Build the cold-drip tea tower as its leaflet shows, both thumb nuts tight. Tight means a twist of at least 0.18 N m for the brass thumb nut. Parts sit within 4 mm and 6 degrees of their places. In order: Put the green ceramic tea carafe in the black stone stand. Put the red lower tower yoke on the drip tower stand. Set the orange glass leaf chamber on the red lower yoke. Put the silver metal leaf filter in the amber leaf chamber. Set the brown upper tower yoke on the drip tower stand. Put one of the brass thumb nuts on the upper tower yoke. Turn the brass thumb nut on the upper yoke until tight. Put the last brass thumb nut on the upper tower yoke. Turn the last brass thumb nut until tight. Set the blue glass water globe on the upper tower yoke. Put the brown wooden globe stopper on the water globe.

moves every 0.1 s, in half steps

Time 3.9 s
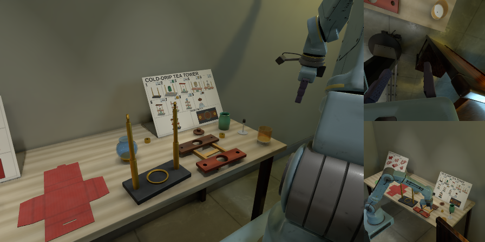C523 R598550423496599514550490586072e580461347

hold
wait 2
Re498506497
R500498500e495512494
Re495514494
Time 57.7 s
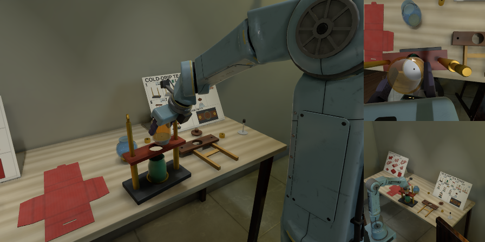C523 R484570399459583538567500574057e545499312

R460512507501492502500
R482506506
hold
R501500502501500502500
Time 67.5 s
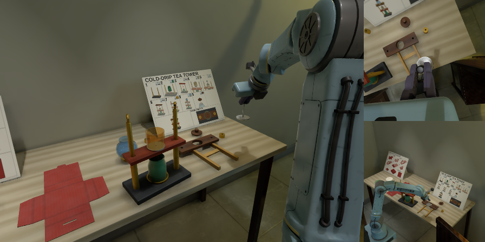C523 R555560432481583553594499535013e555501325

R465450407496486501500
R462450407498486501500
R460452408498484501500
R456452408498484501500
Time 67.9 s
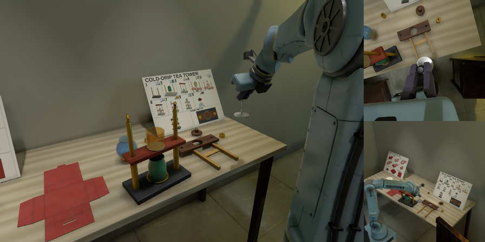C523 R547549411475583550589500545013e548498305

R451456409498484501500
R441462412498482501500
R431470419498482501500
R418484431501484502500
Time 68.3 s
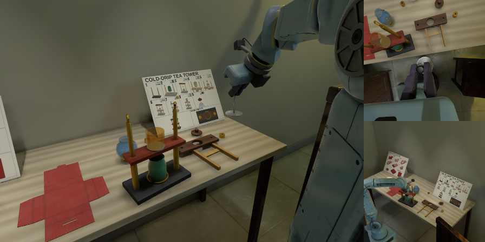C523 R534541392468583546583500556013e543500287

R406498445501484502500
R397514466501482502500
R393524486501484502500
R392532501501484502500
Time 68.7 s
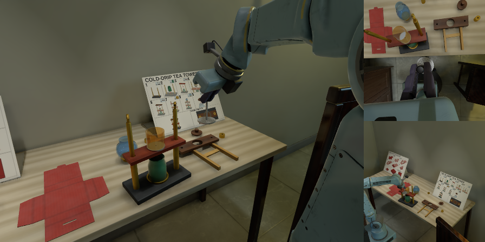C523 R515542384463582543576500565013e541501281

R394534510502484503500
R401534517502486503500
R412532519502488503500
R437524519502490503500
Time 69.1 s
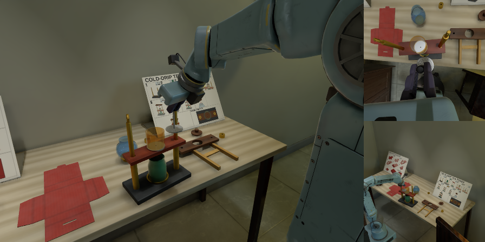C523 R491551387457581539568500574013e542499291

R461514514501494502500
R480506507
hold
hold
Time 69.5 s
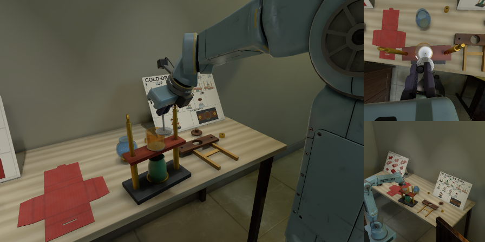C523 R485552388455581539566500575013e542499295

hold
hold
R491502509
R480502517
R470502527
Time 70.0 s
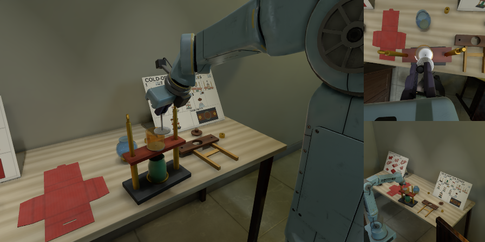C523 R483553390455581539566500575013e542499299

R468502531
R476510525
R485514513501498502500
R492514503
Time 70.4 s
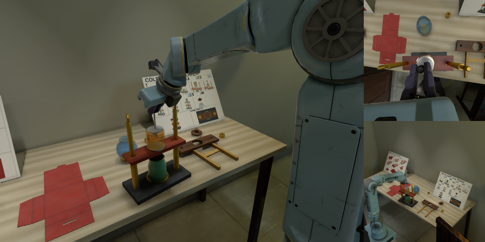C523 R478555395455581538565500576013e544499308

R498512501
R502506499
hold
R500500500
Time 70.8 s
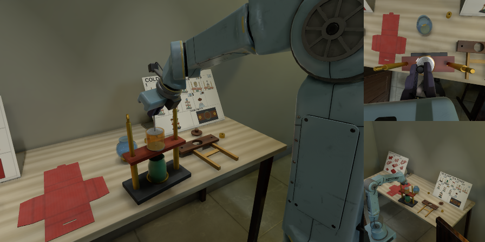C523 R478556395455580539565500576013e544499308

hold
R500502500
R500512500
R500526500
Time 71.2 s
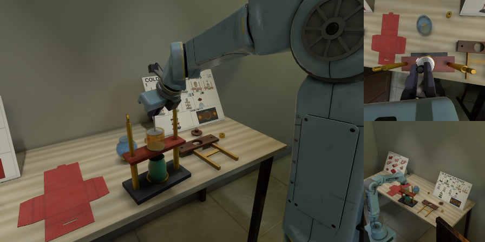C523 R478558395455580539565500576013e544499309

R500538500
R500544500
R500536500
R500524500
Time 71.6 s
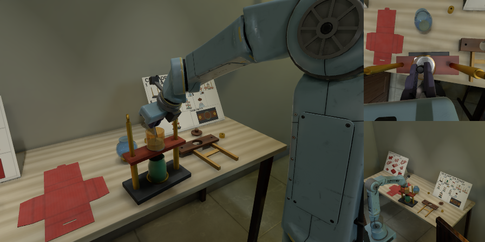C523 R477566396455580538565500576013e544499312

R502516499
R500514500
R500508500
hold
hold
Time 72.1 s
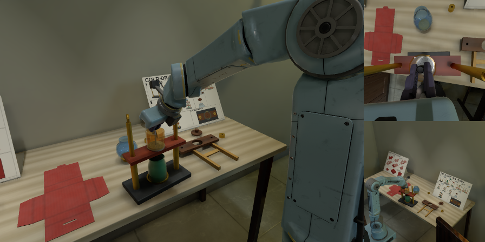C523 R478568395455580539565500576013e544499313

R500500500
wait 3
R500500500500500500514
hold
hold
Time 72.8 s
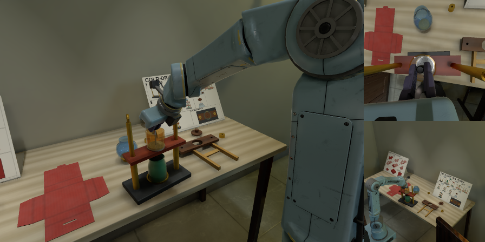C523 R478568395455580539565500576019e544499312

hold
hold
hold
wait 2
R506494498
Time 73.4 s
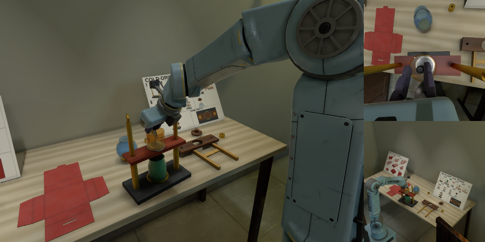C523 R478568395455580538565501576027e544499312

R516484495499500498540
R535468490501496494540
R552456487502488489540
R574466500502476479533
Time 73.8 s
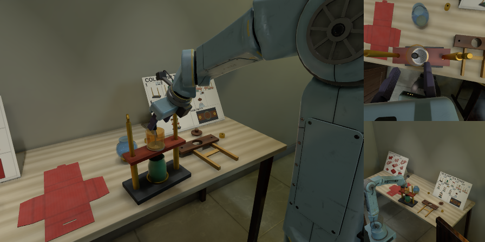C523 R487561393457583537560496580059e543498304

R589488527503466470500
R580518556504460468500
R560542573501458467500
R542558586498458470500
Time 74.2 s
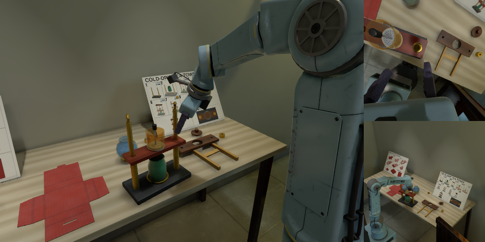C523 R501564404467590528534484592072e547499315

R527562584499458471500
R518564586497458472500
R515564585496458474500
R512566585495458476500
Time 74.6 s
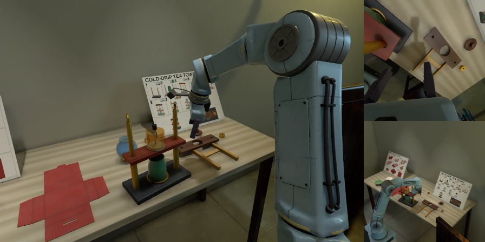C523 R507580425481597515495483598072e550506343

R509568585494458477500
R509568585494458477500e496568614
R508564583493458480500
R509562580490460483500
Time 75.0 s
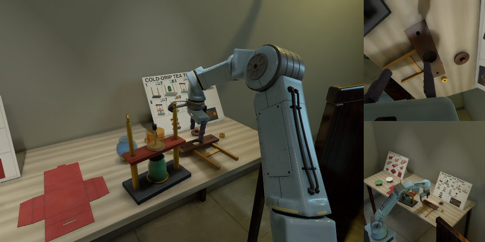C523 R508593441491599506465491593072e549521368

R507558574491462484500
R506542553495472489500
R505524531495484494500
R501510514
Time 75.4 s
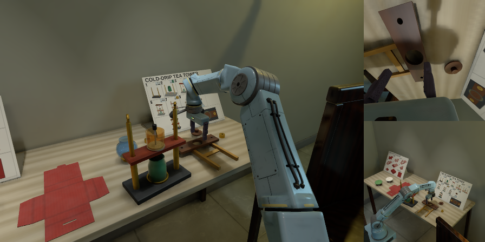C523 R510603454500600499444501583072e545534382

hold
hold
hold
R501512502
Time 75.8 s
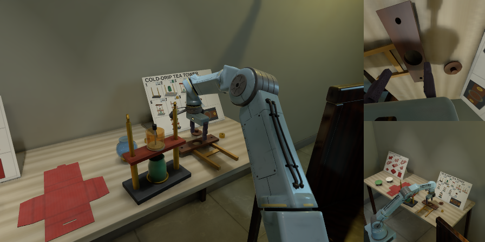C523 R510603454500600499445500583072e544535382

R501524504502500499500
R501538504
R500546503
R500542503
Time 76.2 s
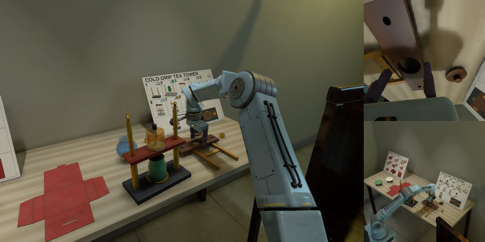C523 R510612455500600500445500583072e544537384

R500530500500500500489
R502516496
R504506495
hold
